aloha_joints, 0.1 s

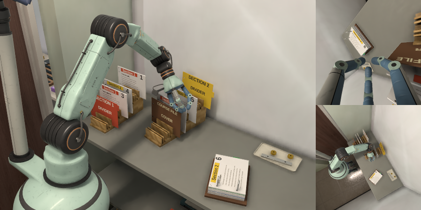R joints -2 29 94 -45 70 -8, 482 -152 213, -15 -66 -73, 80 35 -49, 18, tips 0 -17 147, 15 8 147, -15 9 146. Torso joints 300. Base. Camera -505 -769 949, 67 52 -53, 61 -79 0
[-0.028, 0.515, 1.647, -0.778, 1.227, -0.136, 0.13, 0.000, -0.017, 0.147, 0.015, 0.008, 0.147, -0.015, 0.009, 0.146, 0.300, 0.000, 0.000, 0.000]

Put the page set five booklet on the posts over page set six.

[-0.019, 0.552, 1.450, -0.568, 1.287, -0.142, 0.13, 0.000, -0.017, 0.147, 0.015, 0.009, 0.146, -0.016, 0.009, 0.146, 0.300, 0.000, 0.000, 0.000]
